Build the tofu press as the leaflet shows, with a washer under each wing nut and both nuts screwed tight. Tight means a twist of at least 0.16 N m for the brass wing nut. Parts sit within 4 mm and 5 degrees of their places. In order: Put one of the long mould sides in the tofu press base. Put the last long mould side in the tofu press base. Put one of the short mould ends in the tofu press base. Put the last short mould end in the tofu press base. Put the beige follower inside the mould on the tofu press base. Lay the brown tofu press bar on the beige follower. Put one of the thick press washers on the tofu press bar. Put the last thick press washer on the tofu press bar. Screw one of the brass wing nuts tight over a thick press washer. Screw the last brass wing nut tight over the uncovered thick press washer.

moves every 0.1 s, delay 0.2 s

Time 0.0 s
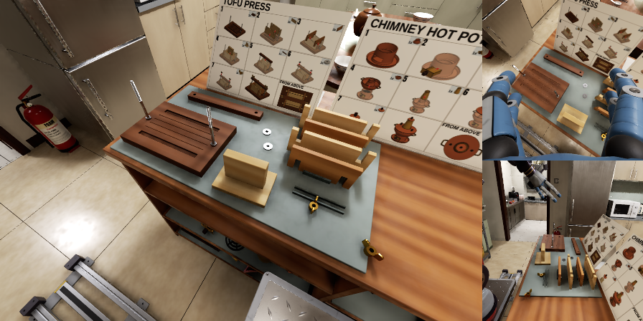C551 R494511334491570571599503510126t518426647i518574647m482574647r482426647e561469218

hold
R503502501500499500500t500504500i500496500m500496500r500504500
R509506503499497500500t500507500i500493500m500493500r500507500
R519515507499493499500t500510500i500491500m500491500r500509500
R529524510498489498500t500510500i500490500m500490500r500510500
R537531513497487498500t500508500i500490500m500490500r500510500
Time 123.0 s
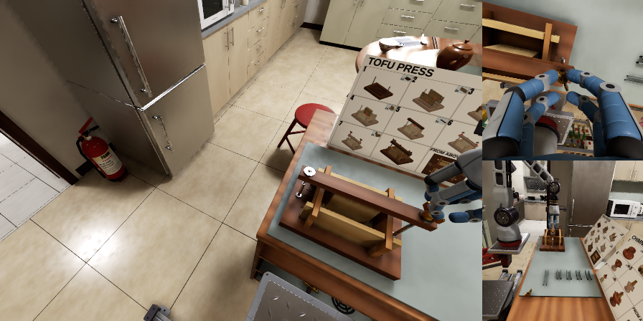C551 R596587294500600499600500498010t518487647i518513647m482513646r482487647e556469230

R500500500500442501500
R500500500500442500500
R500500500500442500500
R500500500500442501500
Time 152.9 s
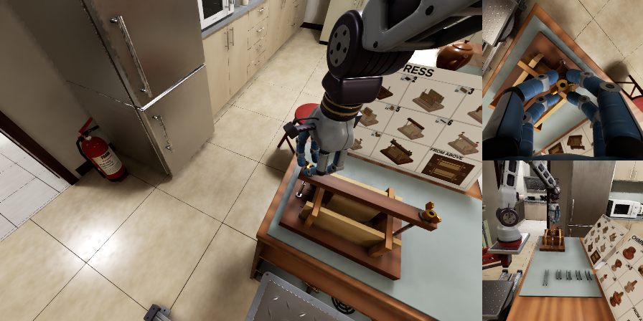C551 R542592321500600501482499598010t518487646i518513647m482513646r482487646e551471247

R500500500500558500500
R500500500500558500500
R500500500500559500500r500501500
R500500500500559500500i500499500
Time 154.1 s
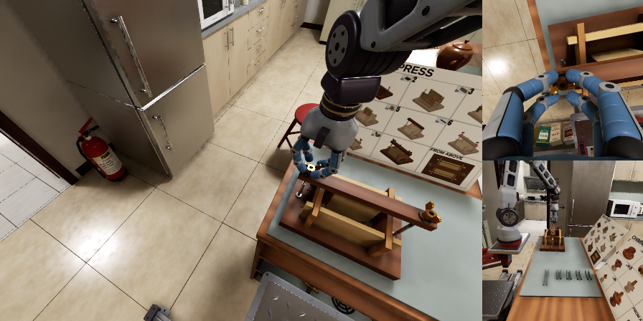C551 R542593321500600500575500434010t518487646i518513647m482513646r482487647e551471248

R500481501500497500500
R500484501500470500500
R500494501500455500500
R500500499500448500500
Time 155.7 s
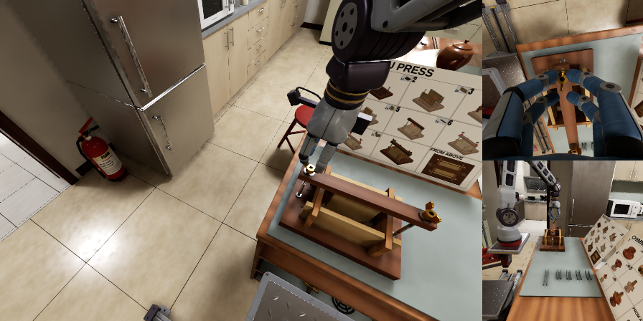C551 R542587321500600501540499592010t518487646i518513647m482513646r482487646e552470244

R500502500500449500500
R500511500500460500500
R500519500500473500500
R500515500500486500500
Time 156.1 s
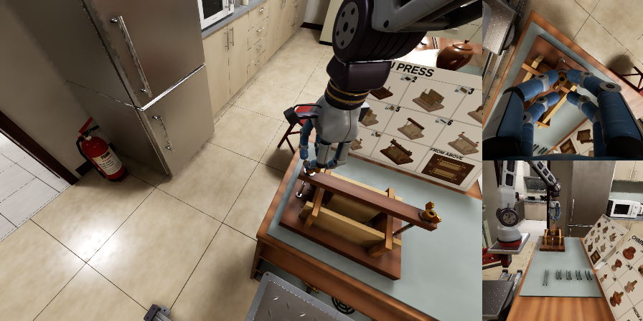C551 R542587321499600501476499597010t518487646i518513647m482513646r482487646e552470244

hold
R500501500
hold
R500500500500504500500
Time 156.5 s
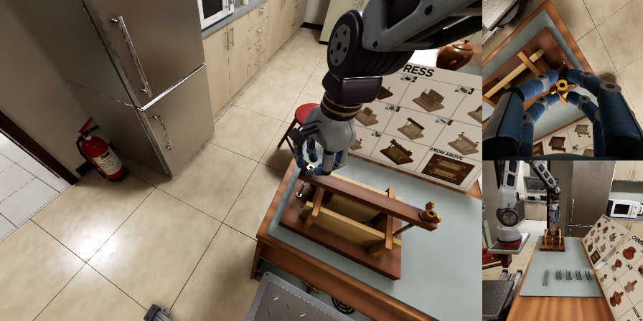C551 R542593321499600501452499588010t518487646i518513647m482513646r482487646e551471247

R500500500500523500500
R500500500500544500500
R500500500500556500500r500500501
R500500500500558500500
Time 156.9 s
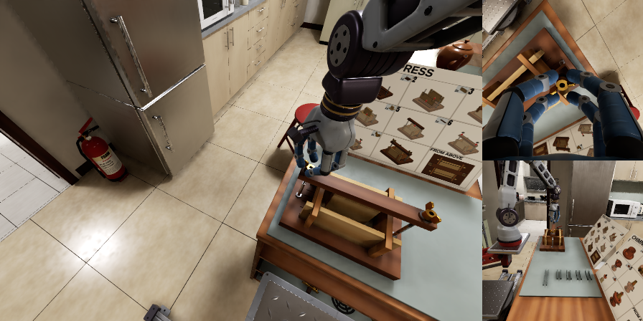C551 R542593321499600501463499593010t518487646i518513647m482513646r482487646e551471248

R500500500500558500500
R500500500500559500500
R500500500500559500500r500499500
R500500500500558500500
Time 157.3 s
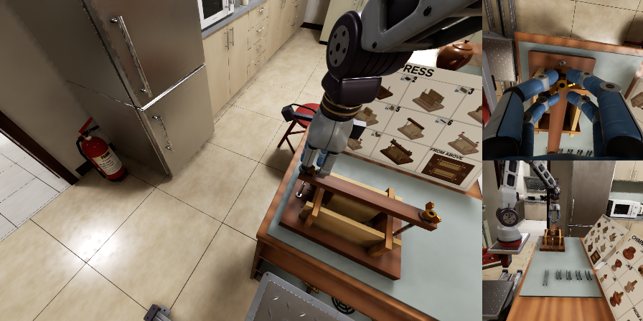C551 R542593321500600501551499586010t518487646i518513647m482513646r482487647e551471248

R500500500500558500500
R500501500500559500500i500499500
R500501500500559500500
R500500500500558500500
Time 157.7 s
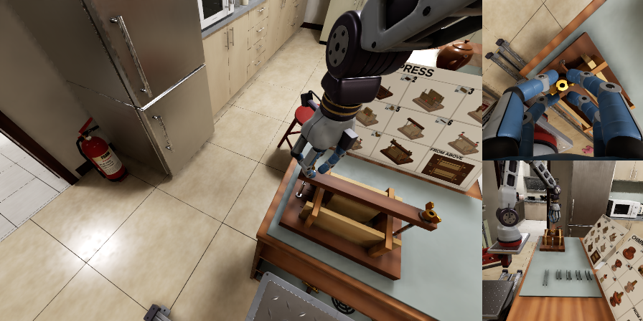C551 R542593321500600500595500531010t518487646i518513647m482513646r482487647e551471248

R500500500500558500500
R500500500500559500500
R500500500500559500500
R500498500500553500500
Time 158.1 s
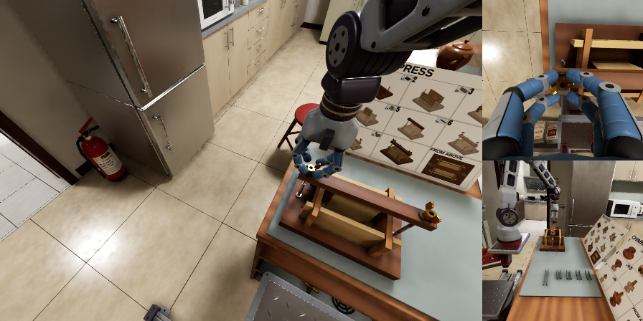C551 R542593321500600500587500450010t518487646i518513647m482513646r482487646e551471248

R500490501500527500500
R500481501500497500500r500499500
R500484500500470500500i500501500
R500494500500455500500
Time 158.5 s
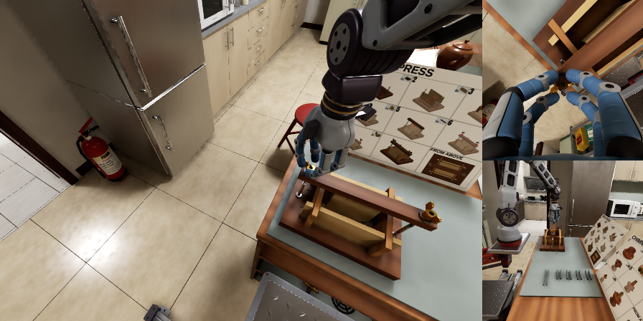C551 R542591321500600500537500407009t518487646i518513647m482513646r482487647e551471247

R500500500500448500500
R500500500500447500500
R500500500500447500500r500501500
R500500500500447500500
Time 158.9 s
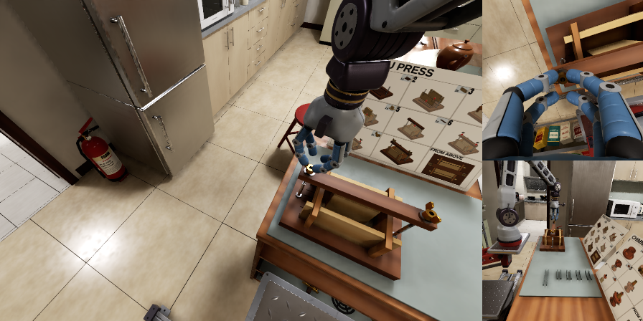C551 R542587321500600500580500440010t518487646i518513647m482513646r482486647e552470244

R500500500500447500500
R500500500500447500500
R500500500500447500500
R500500500500447500500
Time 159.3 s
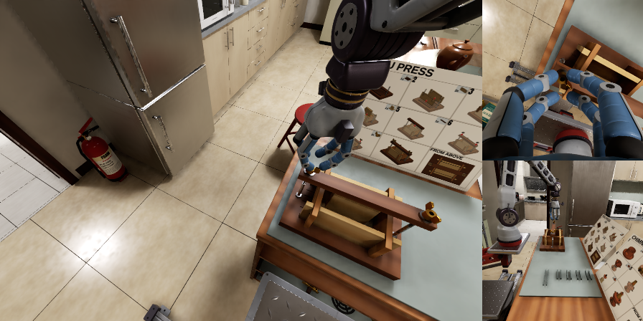C551 R542587321500600500598500521010t518487646i518513647m482513646r482487647e552470244

R500500500500447500500
R500500500500447500500
R500500500500447500500
R500500500500447500500
